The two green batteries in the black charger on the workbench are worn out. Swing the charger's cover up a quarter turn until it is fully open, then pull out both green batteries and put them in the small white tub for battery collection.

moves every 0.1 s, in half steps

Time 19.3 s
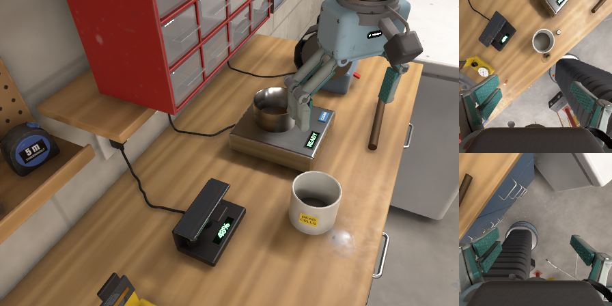C544 R677601454500600500595500530120e695562400 L535574348500600500595500531120e551509290

hold
L498502500
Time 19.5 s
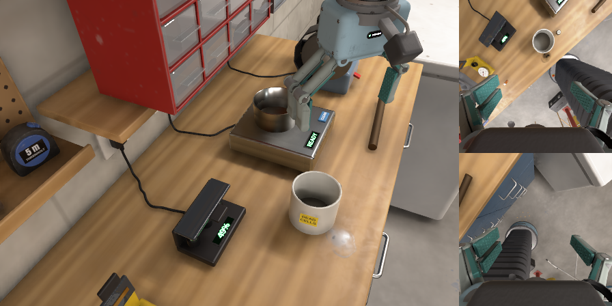C544 R677601454500600500595500530120e695562400 L535574348500600500595500531120e551509290

L486512501502496504500
L468532501505488510500
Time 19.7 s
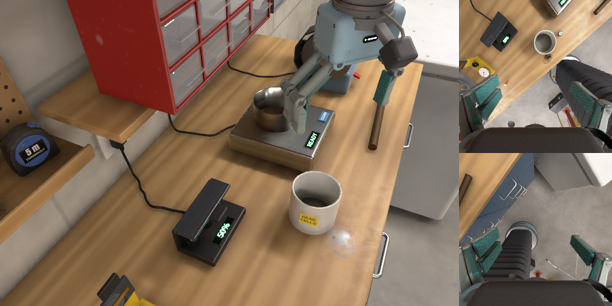C544 R677601454500600500595500530120e695562400 L533577348498600501594501533120e550510290

L448552503508482515500
L432570505510478521500
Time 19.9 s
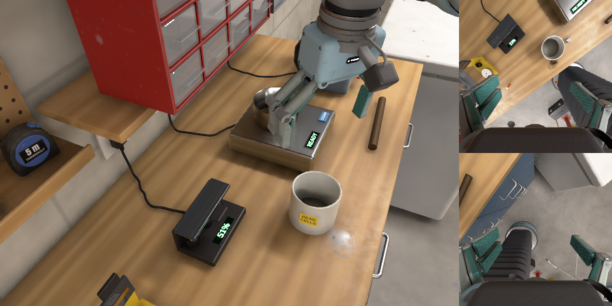C544 R677601454500600500595500530120e695562400 L527583348493600504591505540120e548516289

L422586506515472527500
L418598508519466530500
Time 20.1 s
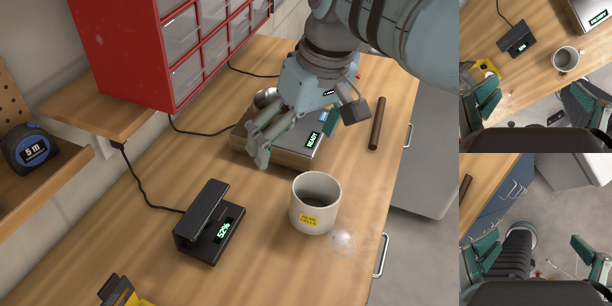C544 R677601454500600500595500530120e695562400 L518594349483598508585511551120e545525287

L425604509523464532500
L433606511529464533500e494630478
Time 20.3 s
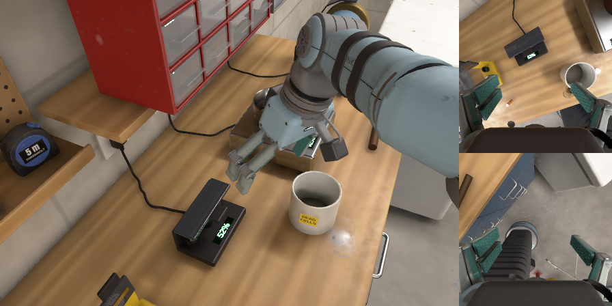C544 R677601454500600500595500530120e695562400 L510605349471595513576514563120e543536285

L447602513533466533500e506636477
L461600514535466531500e520630478
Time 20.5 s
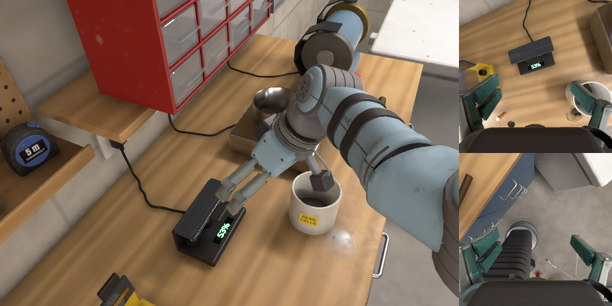C544 R677601454500600500595500530120e695562400 L504617350459589520566514574120e544551283

L479590512533470527500
L493578509533474525500
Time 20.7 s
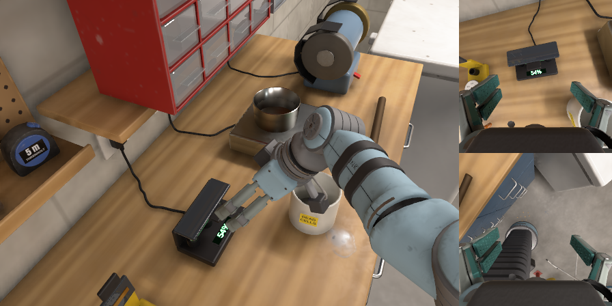C544 R677601454500600500595500530120e695562400 L502627351449583525556510582120e547565281

L503560506530480521500
L509548505526484518500
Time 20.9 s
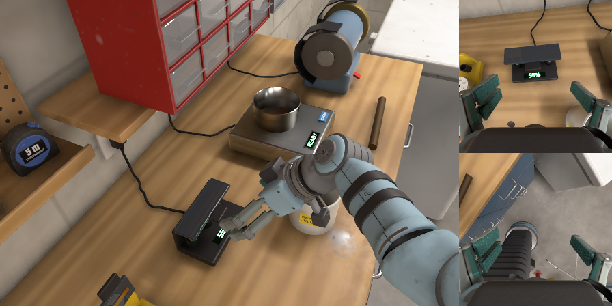C544 R677601454500600500595500530120e695562400 L502633352442576529550504587120e551573279

L510536503519488512500
L510522501513494507500
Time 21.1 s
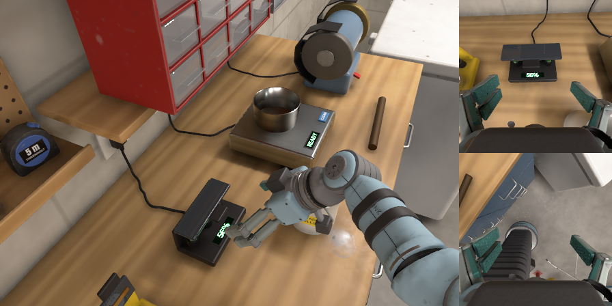C544 R677601454500600500595500530120e695562400 L503636352438572532546501589120e555580278

hold
L502502500
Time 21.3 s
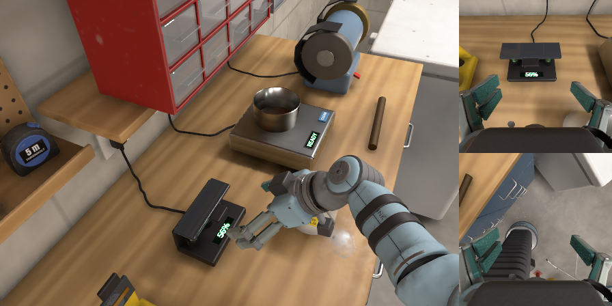C544 R677601454500600500595500530120e695562400 L504637352438571533546500589120e556581278

hold
hold
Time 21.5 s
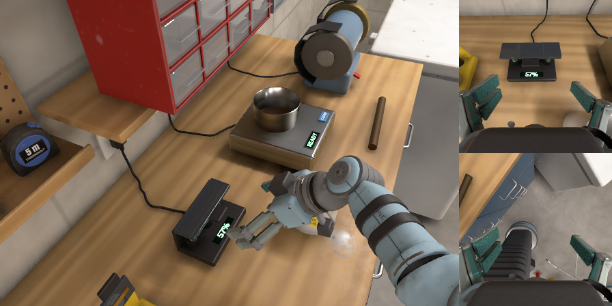C544 R677601454500600500595500530120e695562400 L504637352438571533546500589120e556581278

L500502500500500502460
L496510502500498502460
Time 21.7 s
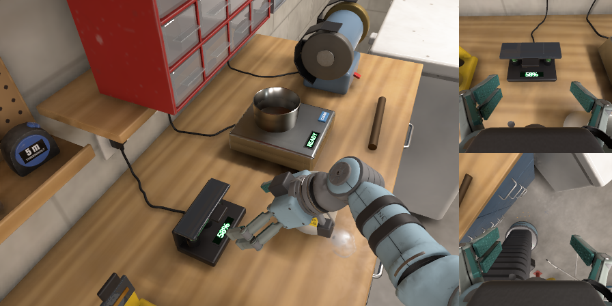C544 R677601454500600500595500530120e695562400 L504637352437571532546500589116e556581278

L492518503500498500460
L490524505500500500460
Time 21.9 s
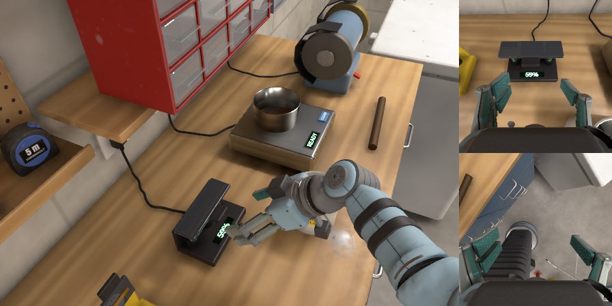C544 R677601454500600500595500530120e695562400 L503640353437571532545500589081e558584279

L488526505500500500460
L488526503500500500460
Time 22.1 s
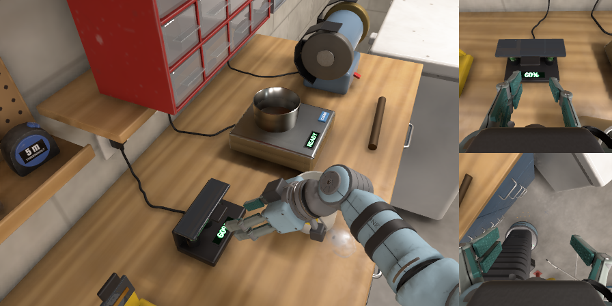C544 R677601454500600500595500530120e695562400 L501643354437571532545500589045e559587281

L490524503500500502461
L490524503
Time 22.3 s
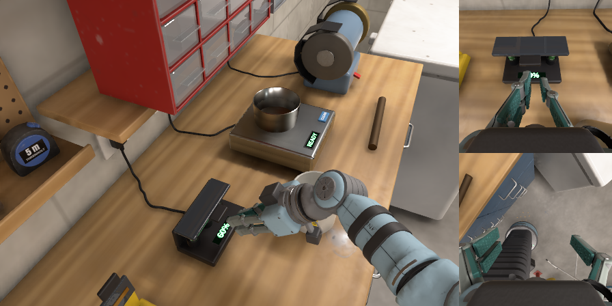C544 R677601454500600500595500530120e695562400 L500646354437571532545500589013e561590282

L488522505
L483512510
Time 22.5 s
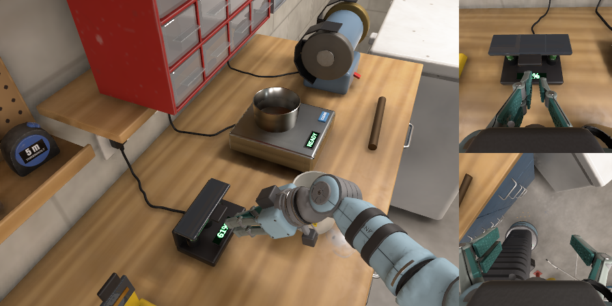C544 R677601454500600500595500530120e695562400 L498648355437570532545501589013e562592284

L477500510
L483484508
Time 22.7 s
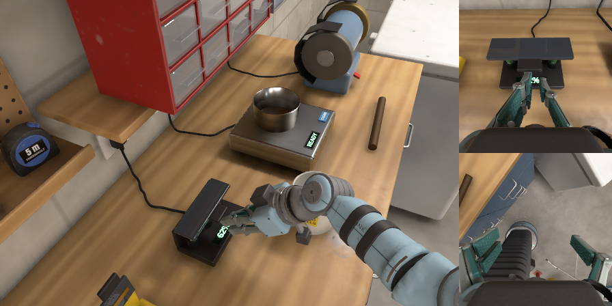C544 R677601454500600500595500530120e695562400 L496648356437571532545500589013e562592287

L492470503
L496456500
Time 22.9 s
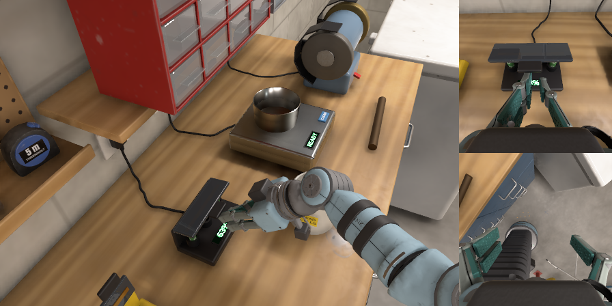C544 R677601454500600500595500530120e695562400 L495644356437570532545500589013e561591286

L494448503
L485446510
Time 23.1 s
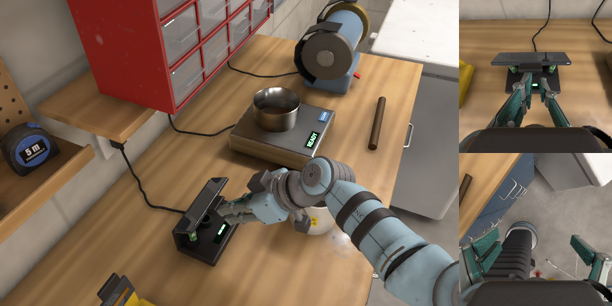C544 R677601454500600500595500530120e695562400 L495638357437570532545500589013e558587285

L475448514
L467456515
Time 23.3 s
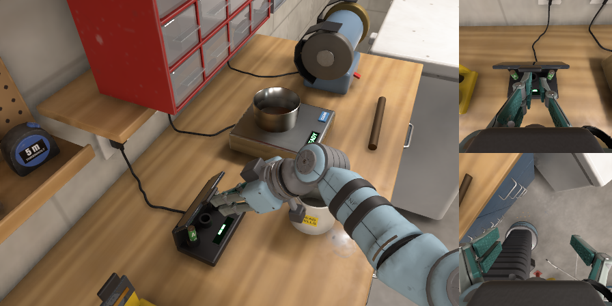C544 R677601454500600500595500530120e695562400 L491633358437571532545500589013e556584286

L464466518
L466476517
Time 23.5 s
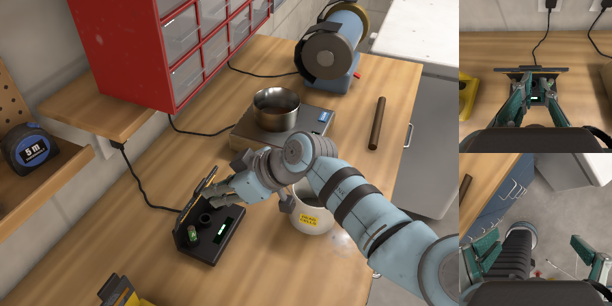C544 R677601454500600500595500530120e695562400 L487629360437571532546500589013e554583289

L469484515
L475490512
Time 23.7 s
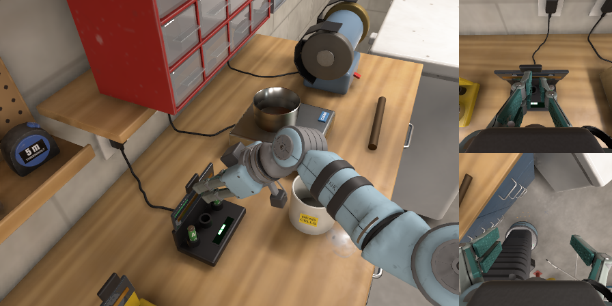C544 R677601454500600500595500530120e695562400 L484628362437571532546500589013e554583293

L481494510
L488498505
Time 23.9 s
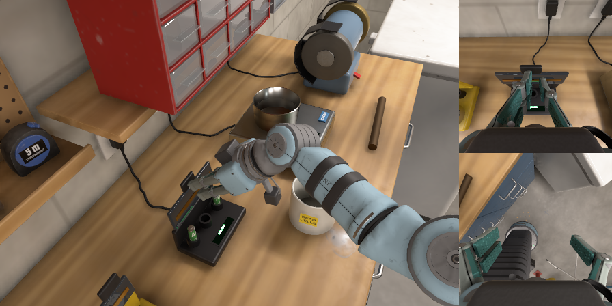C544 R677601454500600500595500530120e695562400 L482628363437571532546500589013e554584295

L494500503
hold
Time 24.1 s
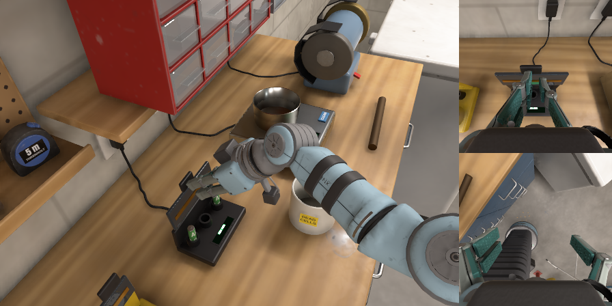C544 R677601454500600500595500530120e695562400 L482628363437571532546500589013e554584296

L498500500
hold
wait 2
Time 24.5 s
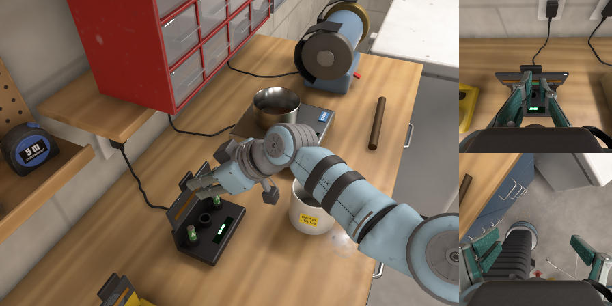C544 R677601454500600500595500530120e695562400 L482628363437570532546500589013e554584296

L515514507502498502519
L529530513502498504500
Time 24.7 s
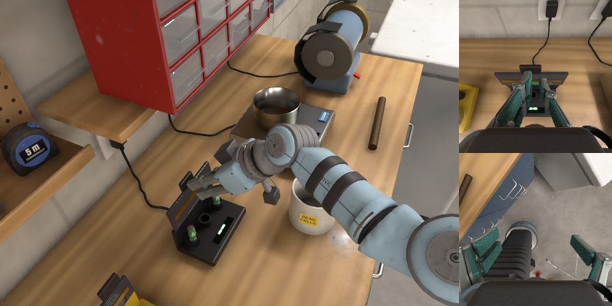C544 R677601454500600500595500530120e695562400 L483629364436570532545500589014e555585296

L544548520503500508500
L551558525505500510500
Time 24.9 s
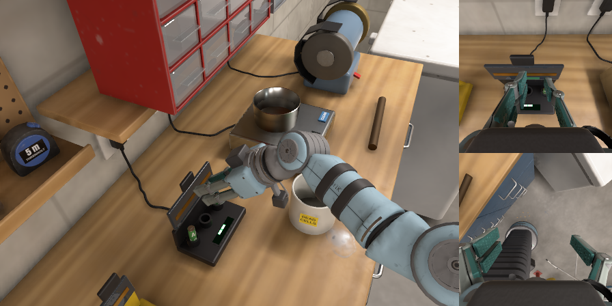C544 R677601454500600500595500530120e695562400 L487634366434568533545500589032e558590297

L531558525505500508500
L504550522
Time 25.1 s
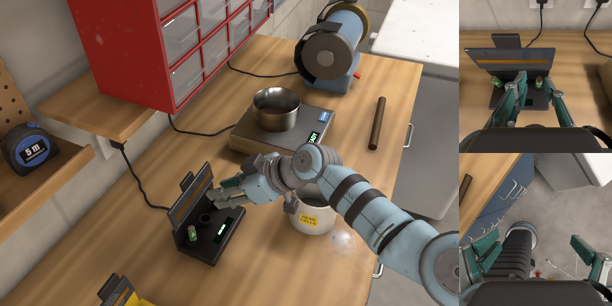C544 R677601454500600500595500530120e695562400 L491640369432565534545500589032e563595299

L491534515
L489520509
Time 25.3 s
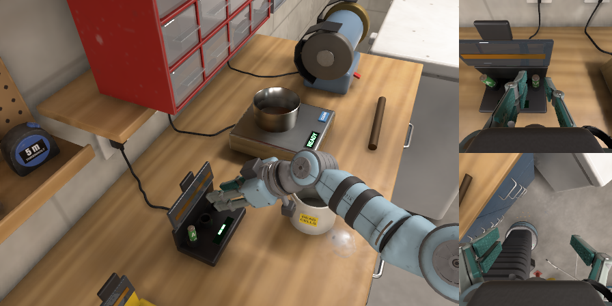C544 R677601454500600500595500530120e695562400 L490645371432565534545500589032e564596303

L490510503
L496504500
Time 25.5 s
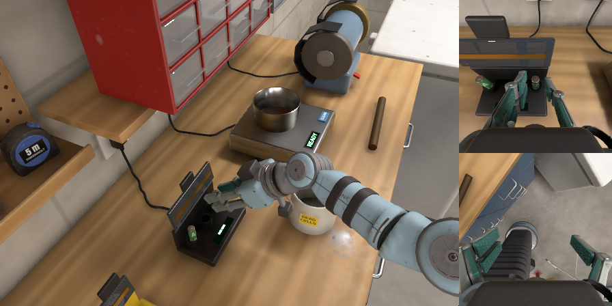C544 R677601454500600500595500530120e695562400 L489646371432565534545500589032e565596305

L498500500
hold
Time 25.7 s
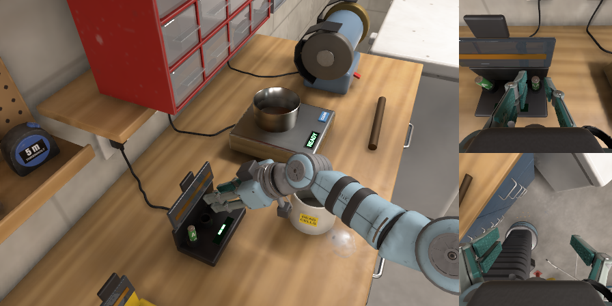C544 R677601454500600500595500530120e695562400 L489646371432565534545500589032e565596305

L500500500
hold
hold
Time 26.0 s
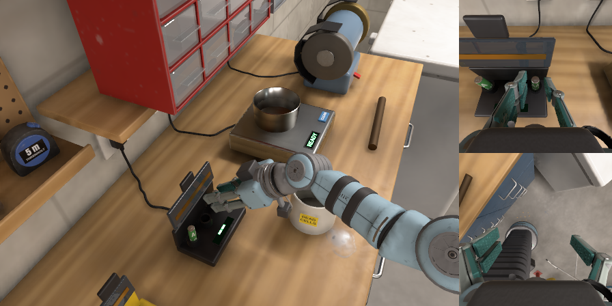C544 R677601454500600500595500530120e695562400 L489646371432565534545500589032e565596306

L500500498500500500468
hold
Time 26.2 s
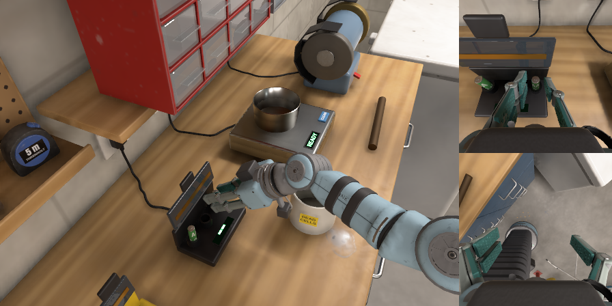C544 R677601454500600500595500530120e695562400 L489646371432565534545500589030e565596305

hold
hold
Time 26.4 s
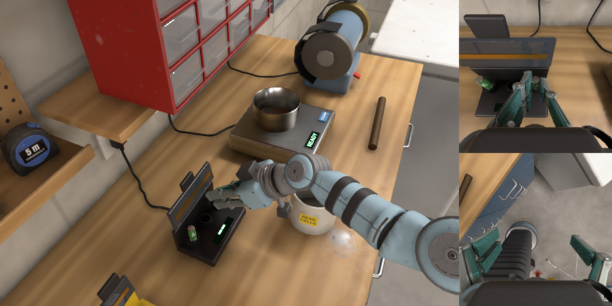C544 R677601454500600500595500530120e695562400 L489646371432565534545500589013e565596305

hold
hold
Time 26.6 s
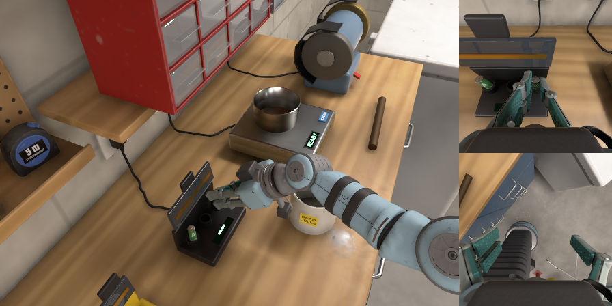C544 R677601454500600500595500530120e695562400 L489646371432565534545500589012e565596305

L500496500
L500484500
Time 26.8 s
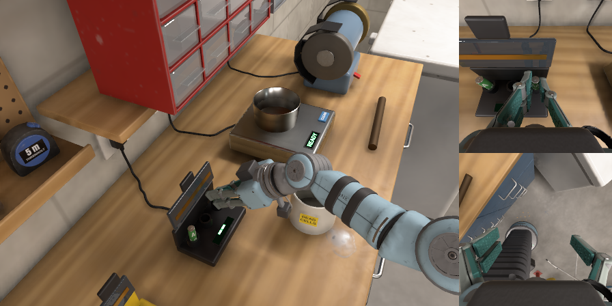C544 R677601454500600500595500530120e695562400 L489646371432565534545500589012e565596305

L502470500
L510454497
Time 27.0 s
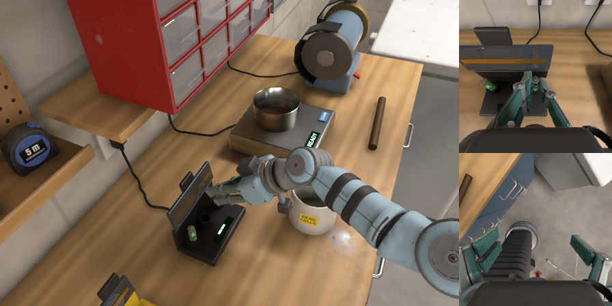C544 R677601454500600500595500530120e695562400 L489642371432565534545500589012e564596304

L517438492
L535428491497500494500
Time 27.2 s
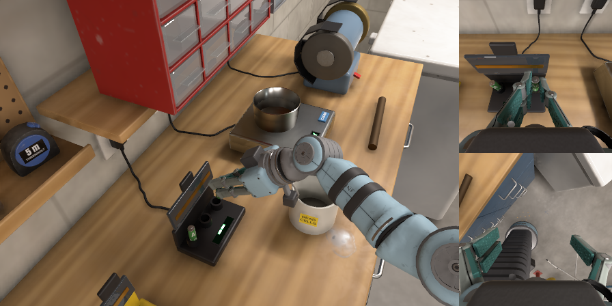C544 R677601454500600500595500530120e695562400 L492634370432565534545500589012e562594299

L551426491495500486500
L566444496490502479500
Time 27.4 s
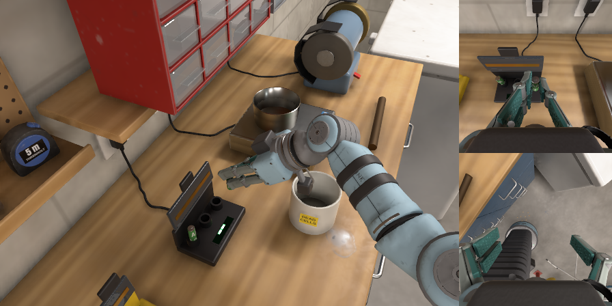C544 R677601454500600500595500530120e695562400 L498626369436569532545500589012e559590295

L577468503483502471500
L581478506481502466500
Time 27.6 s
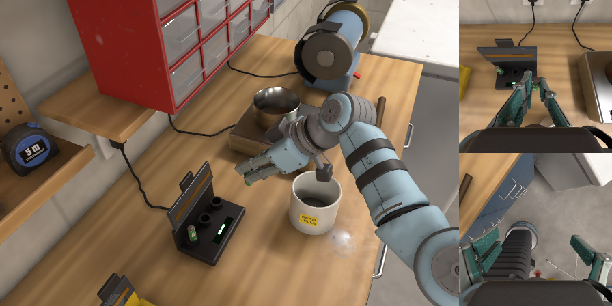C544 R677601454500600500595500530120e695562400 L507623369444578528546501589012e557588295

L579484506482500464500
L581486504483500466500
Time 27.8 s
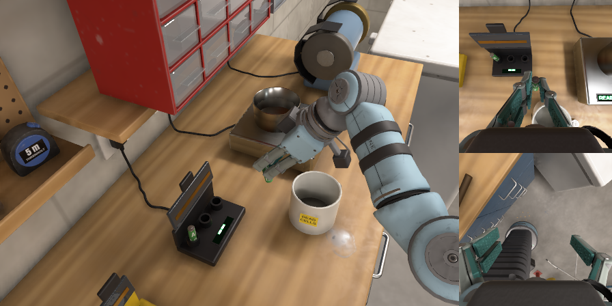C544 R677601454500600500595500530120e695562400 L516622370454586523546500589012e557588299

L583486504483502468500
L581494502485502473500
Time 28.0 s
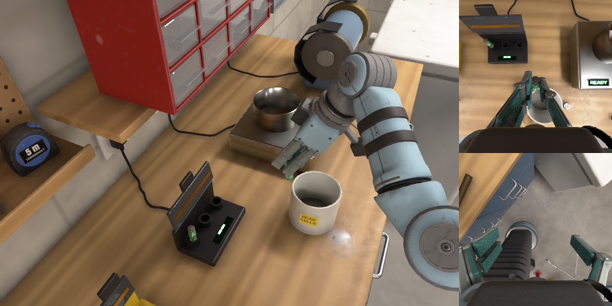C544 R677601454500600500595500530120e695562400 L525620370463591519547501589012e558589303

L575502503490500479500
L555506503
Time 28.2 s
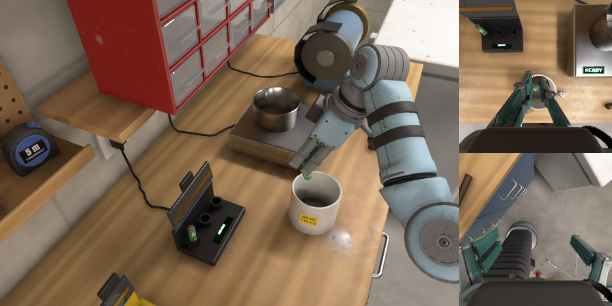C544 R677601454500600500595500530120e695562400 L532621370469594516546500589012e560591307

L532508501495500494500
L518506500
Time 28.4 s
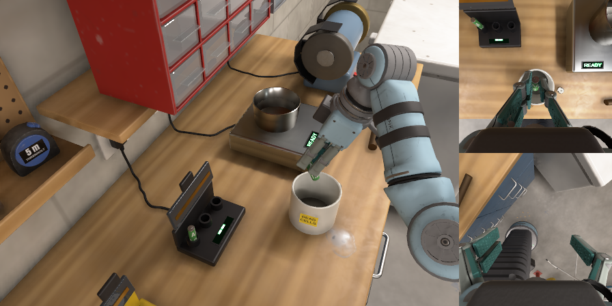C544 R677601454500600500595500530120e695562400 L535621370470594515546501589012e562593308

L508502499500500498500
L504500500
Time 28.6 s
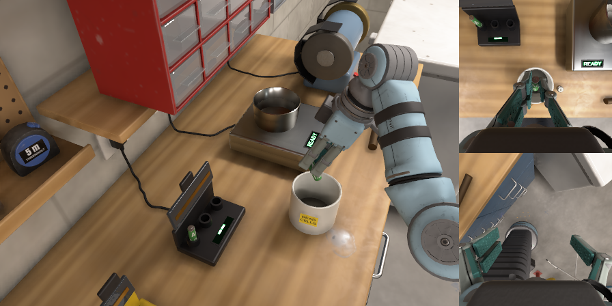C544 R677601454500600500595500530120e695562400 L535622370470594515546501589012e562594308

hold
hold
hold
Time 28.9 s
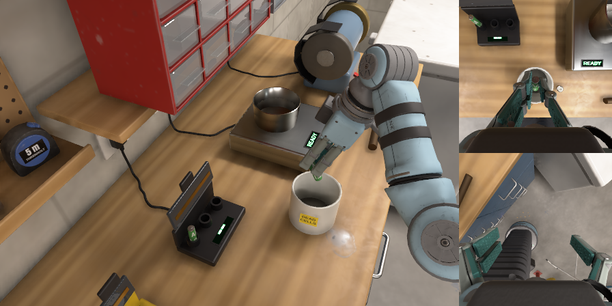C544 R677601454500600500595500530120e695562400 L536622370470594515546501589012e562594308

L502520500500500498500
L504540500498500496500
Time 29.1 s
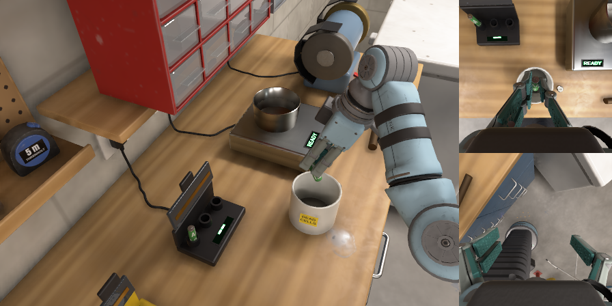C544 R677601454500600500595500530120e695562400 L536623370471595515546500589012e563594308

L506552499497500494500
L508560501499500494500
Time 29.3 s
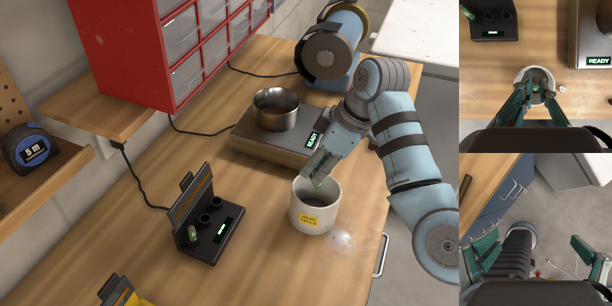C544 R677601454500600500595500530120e695562400 L536629370473595513546501589012e565596308

L508562499499500494500
L506560499499500494500
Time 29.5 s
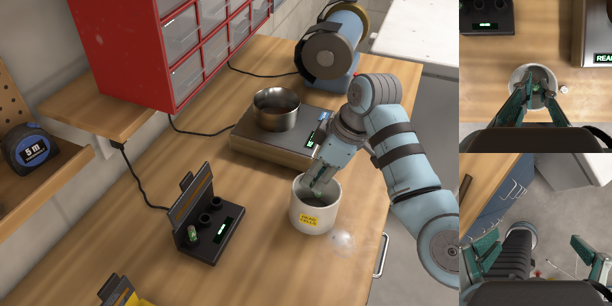C544 R677601454500600500595500530120e695562400 L537636370476596513546500589012e567598307

L504554500500500496500
L502546500500500498500
